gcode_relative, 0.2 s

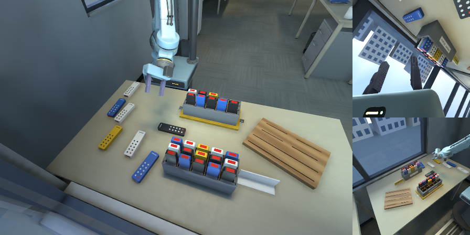R 579 229 231, 76 8 -64, -57 55 -61, 50. Base. Camera 999 465 624, -61 -26 -75, -33 94 -5

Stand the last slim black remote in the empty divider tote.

G91 G1 X3.1 Y7.9 Z-8.9 A5.5 B0.9 C-11.0 S50.0
